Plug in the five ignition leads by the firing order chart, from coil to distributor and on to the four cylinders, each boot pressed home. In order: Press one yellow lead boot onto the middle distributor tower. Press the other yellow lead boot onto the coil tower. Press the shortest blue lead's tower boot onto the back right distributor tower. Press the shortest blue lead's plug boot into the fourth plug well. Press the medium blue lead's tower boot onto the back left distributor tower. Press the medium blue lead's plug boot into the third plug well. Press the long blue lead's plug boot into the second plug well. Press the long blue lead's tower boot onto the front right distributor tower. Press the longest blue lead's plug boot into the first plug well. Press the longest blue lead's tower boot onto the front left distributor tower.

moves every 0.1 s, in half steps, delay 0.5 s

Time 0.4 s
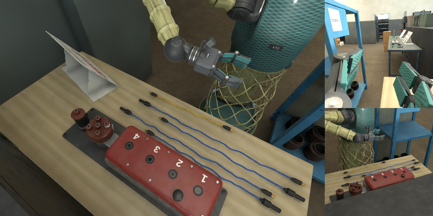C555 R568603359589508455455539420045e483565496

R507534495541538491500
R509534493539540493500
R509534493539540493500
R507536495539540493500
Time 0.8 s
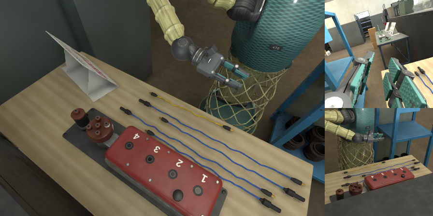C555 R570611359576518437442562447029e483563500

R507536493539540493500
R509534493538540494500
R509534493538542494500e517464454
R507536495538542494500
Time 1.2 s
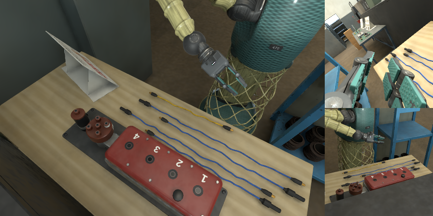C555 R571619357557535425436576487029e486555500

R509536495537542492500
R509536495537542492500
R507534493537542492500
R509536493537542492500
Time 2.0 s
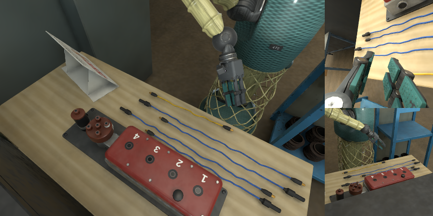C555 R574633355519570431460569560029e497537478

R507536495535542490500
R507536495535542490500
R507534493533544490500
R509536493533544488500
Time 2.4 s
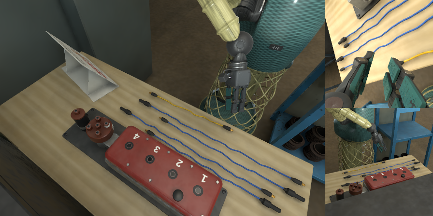C555 R576642354503588452493548587029e509526461

R509532495529538489500
R505530495523530491500
R502528496517522494500
R502526498510514497500
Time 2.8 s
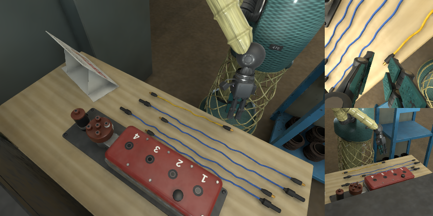C555 R577650352499597476526524594029e517524445

R502516498504506498500
R502506500
R500502500
hold
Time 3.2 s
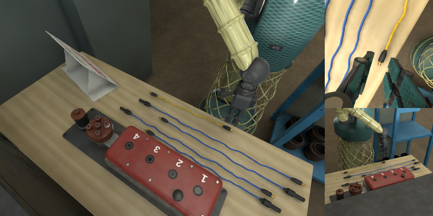C555 R578656351501600491545507589029e520528435

hold
hold
R500500502
R495512507502502500500
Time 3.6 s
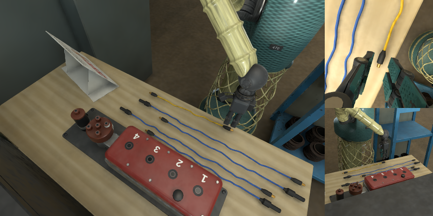C555 R579659351502600493548505588029e520530433

R489528511
R489546511502502498500
R491554509502504498500
R496550504
R500540500
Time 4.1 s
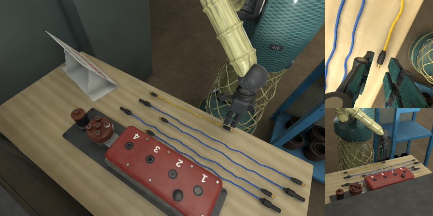C555 R578661352502600494549505587029e519530433

R502526500
R500516500
R500508500
hold
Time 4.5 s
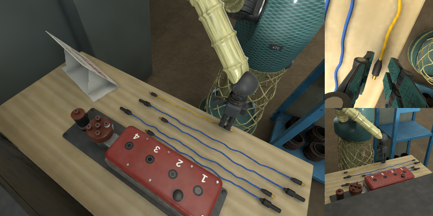C555 R576671354503600495550503586029e519534429

hold
hold
R500500500500500500479
hold
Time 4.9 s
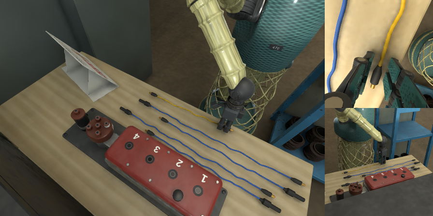C555 R576675354503600494550503586029e519536427

hold
hold
hold
hold
R498482500
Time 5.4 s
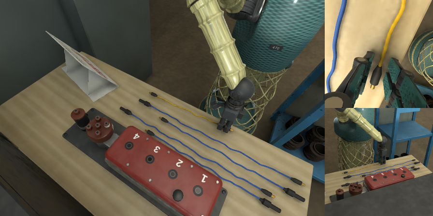C555 R576675354503600494550503586019e519536427

R492462501500498502500
R478442501501494506500
R462430498501488510500
R443422497502478518500
R431420498503470528500
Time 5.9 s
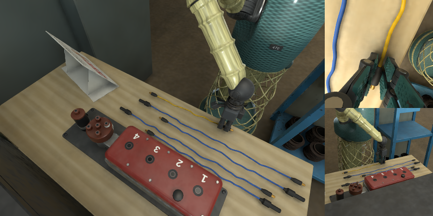C555 R576675354503600495550503586015e519536427

R421422499504466532500e511460543
R417428498502464534500e509464543
R411434496498464534500
R407436497496466535500
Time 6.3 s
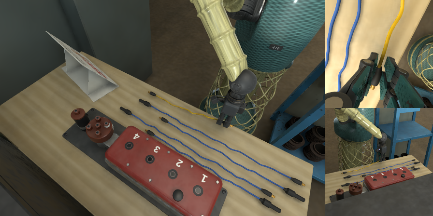C555 R570662353498600495544506590015e517529437

R405440497494466537500
R403444497492468537500
R401450498490470537500
R399454496488470538500
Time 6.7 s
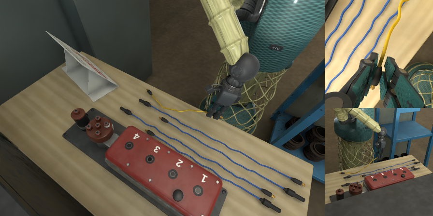C555 R552645353478597492517512598015e519521448

R397458496488472538500
R397464496486472538500
R395472494485474540500
R397480494485476540500
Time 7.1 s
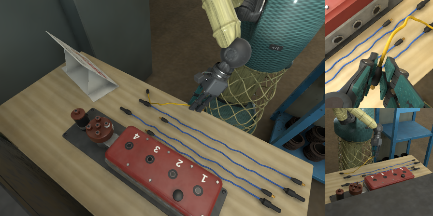C555 R528631352455586477486518597015e518516460

R396486492485478540500
R396490492485480540500
R396498490483482542500
R400506486483482542500
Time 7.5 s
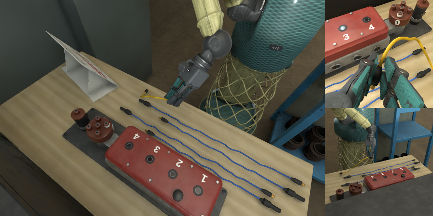C555 R508624351442571461464520591015e515516471

R403516483483484542500
R405522479483486544500e447580492
R404528471483490542500e455578473
R409534462486492534500e465572460
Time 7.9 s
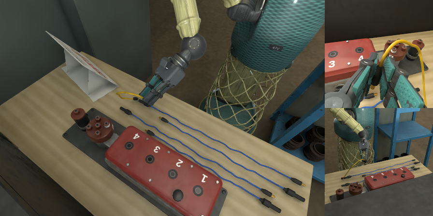C555 R485621349432548445445516582015e505525478

R423532459492494521500
R441524463497498510500
R462514472
R482508480
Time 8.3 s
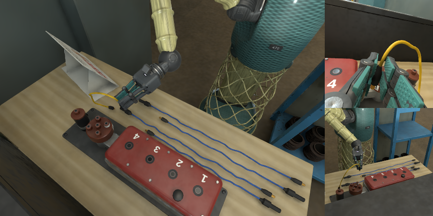C555 R464624345428518433433506574015e495541476

R493504489
hold
hold
R502498500
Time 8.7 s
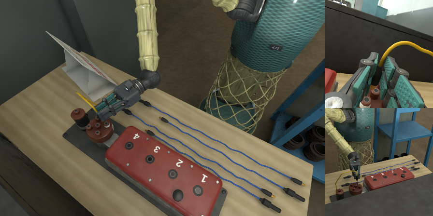C555 R447631336428505431431500572015e491550468

hold
hold
hold
hold
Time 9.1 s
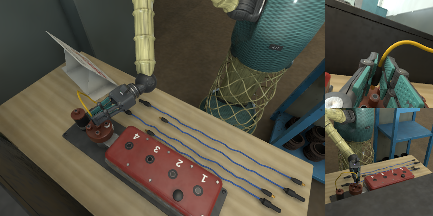C555 R446631335428505431431500572015e491550467

hold
R504498502
hold
R502498500
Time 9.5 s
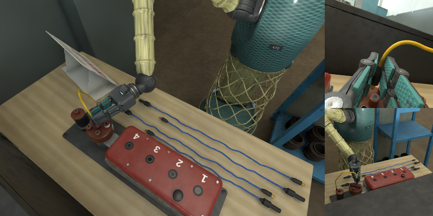C555 R446631335428505431431500572015e491550467

hold
hold
R500500502
R498502504
R497504506498498502500
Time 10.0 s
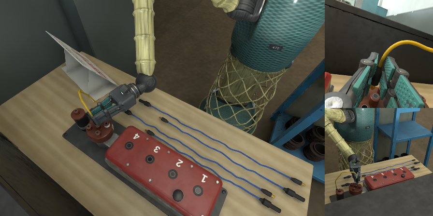C555 R446631335428505431431500572015e491550467

R497506508
R495506509
R495506509498500502500
R499506506
R500508502
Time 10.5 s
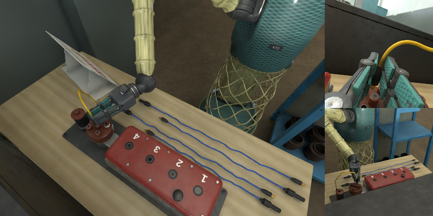C555 R445632336428505430430500572015e491551468

R502508500
R502508500
R502508500
R502510500
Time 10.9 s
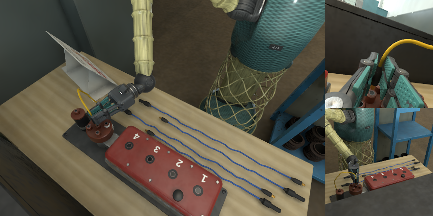C555 R444634337429503430430500572015e490553469

R502510500
R500514498
R500514500e503502490
R500514500
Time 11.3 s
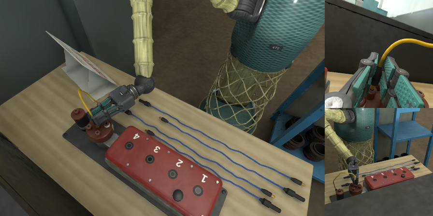C555 R444636337428503430430500572015e489554468

R500516498
R500520500
R500524500
R498526498
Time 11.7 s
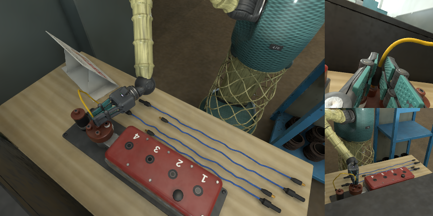C555 R444637338428503430430500572015e489555467

R500520500
hold
hold
R498510498
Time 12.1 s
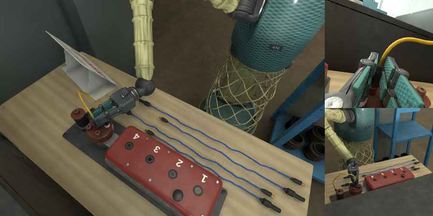C555 R445639338428501430430500572015e489556466

R500502498
R500498498
R500496500
hold
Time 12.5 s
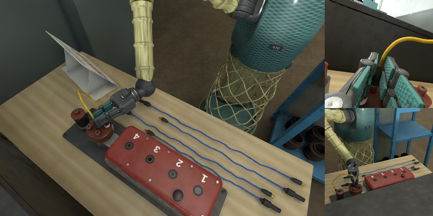C555 R445639338428501430430500572015e489557466

hold
hold
R502498498500500500510
hold
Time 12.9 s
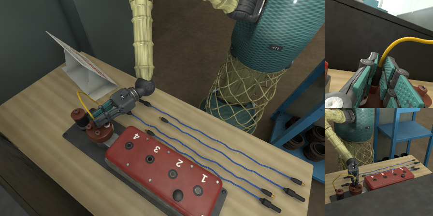C555 R444639337429503430430500571015e489556467

R502500500
hold
hold
hold
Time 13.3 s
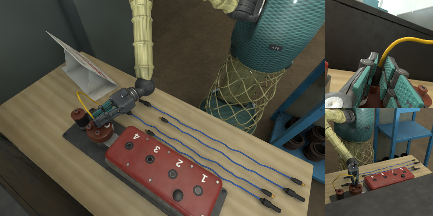C555 R444638337429503430430500571025e489556467

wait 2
R511496511
R523494525500500500504
R535494542502496502500e497488541
R541498558504490504500e495488559
R535512572509486505500e489498580
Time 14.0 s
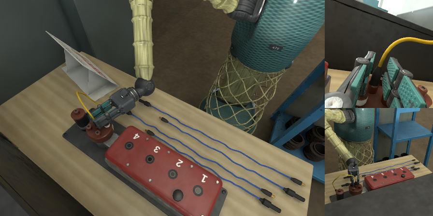C555 R444639337429503430430500571025e489556467

R522530584513482505500e485510598
R504546588512480503500e486520602
R492554588510482499500e489524598
R484556586510484497500e493524591
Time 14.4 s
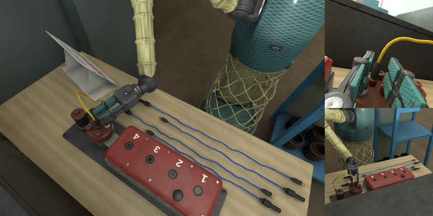C555 R450638344430504429428499570029e488554476

R480554585511486495500e498520583
R480554585509490493500e502510570
R478554583509494489500e508498551
R478546567507496489500e510480513
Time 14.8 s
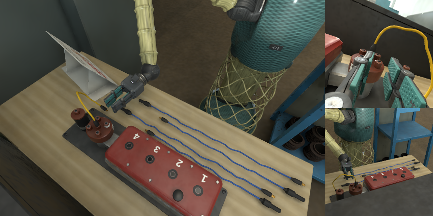C555 R453647365441510420419491558029e486557497

R480536549503498492500e507480493
R482524522
R484514504502500498500
R491504495
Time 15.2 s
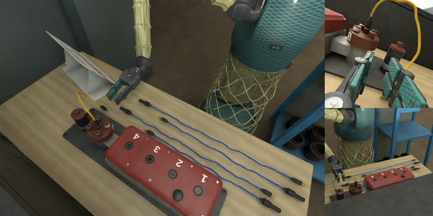C555 R448659384449519416414493551029e486559512

hold
hold
R500498500
hold
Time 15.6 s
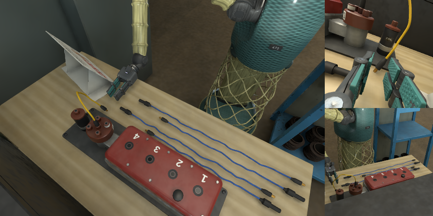C555 R444665390451522416413495550029e486558512

hold
R499496494500506498500
R498494486501512494500
R500494484503516490500
R500492484503520488500
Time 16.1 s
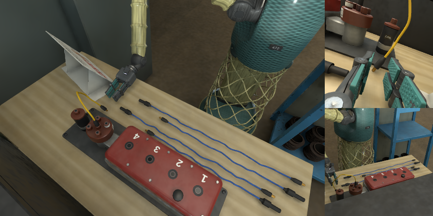C555 R443665390451523416413495550029e486559512

R498492482502524486500
R496494480502526482500
R494498481502528482500
R490498481502530482500e514464430
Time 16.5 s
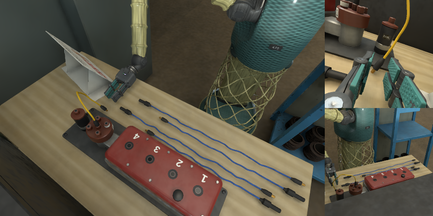C555 R442665387445525420417499556029e487557508

R488502481504530481500
R486506482504528481500
R486506486504528481500
R484506486502528482500
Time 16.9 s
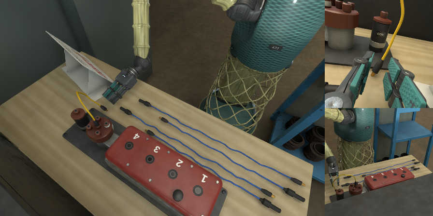C555 R441664383435534432430508571029e488551498

R482510482503518488500
R476514483502508496500
R478512486
R485508492e490520503
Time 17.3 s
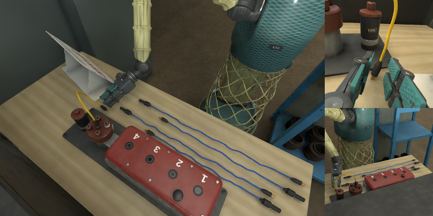C555 R438665380427545448449515585029e492544483

Re488520518
R500500500e488518521
Re493510511
hold
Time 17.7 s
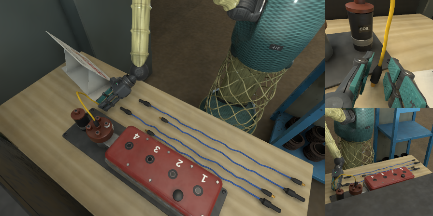C555 R433668376426549455457517589029e493545475

hold
hold
R502498500500500500479
hold
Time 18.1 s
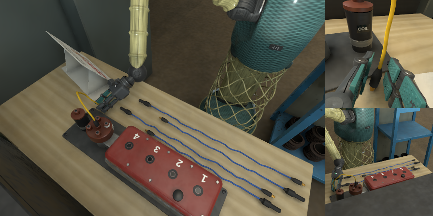C555 R432669375425549455457517589029e490548478

hold
hold
hold
hold
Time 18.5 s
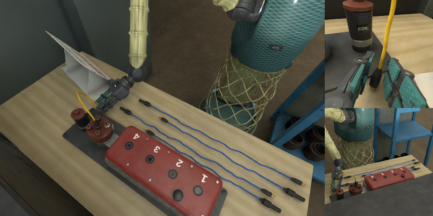C555 R432669375426549455457517589027e490548478

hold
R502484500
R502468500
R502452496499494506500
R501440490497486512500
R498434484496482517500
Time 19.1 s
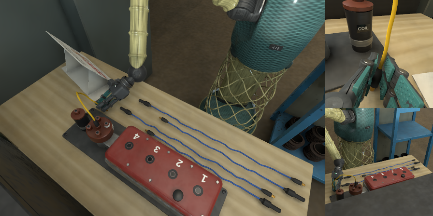C555 R432668375426549455457517589015e490548478

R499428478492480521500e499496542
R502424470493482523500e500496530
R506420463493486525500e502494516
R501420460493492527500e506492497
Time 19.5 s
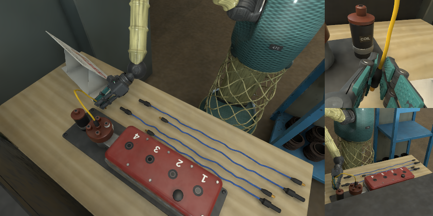C555 R432659374426545451452516586016e492544483

R493426455493496529500e505494477
R472446449493500529500e501504454
R451468443495504525500
R448490450498504514500
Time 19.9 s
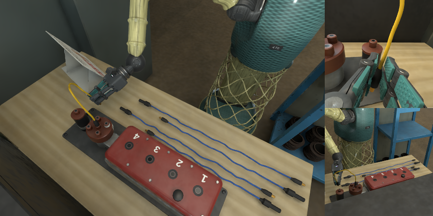C555 R432643368427531439439510579015e492543489

R455500461499502506500
R469502477
R482502486
R493502493
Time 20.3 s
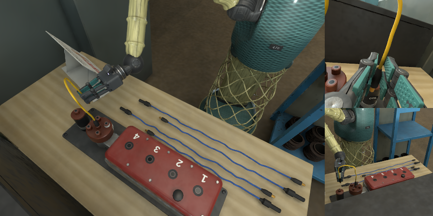C555 R424631356422512439438500579015e493543480

hold
hold
hold
R502500502498500502500
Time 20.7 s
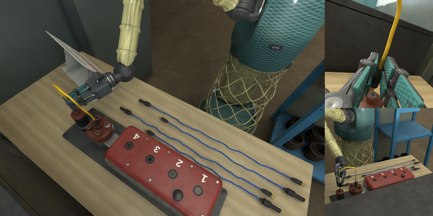C555 R418632351422511439438500579015e492547473

R501502506496500504500
R501504508495500507500e496510500
R501504510495500507500e494512501
R503504508496500504500
R502506504498500502500
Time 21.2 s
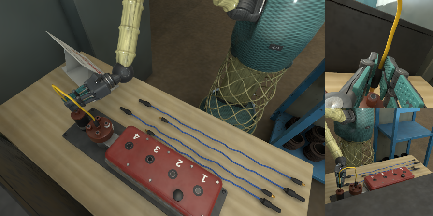C555 R418632351422510439438500579015e492548473

R502508500
R502508498
R502508500
R502510502
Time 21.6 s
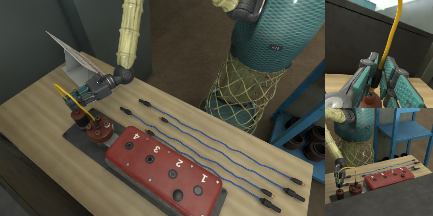C555 R418633352421505438438500579015e490550474

R500514500
R500514500
R500514500
R500516500
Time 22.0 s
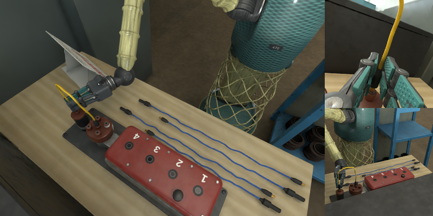C555 R418635353421505439438500579015e490551473

R500518500
R500522500
R500526500
R500526500
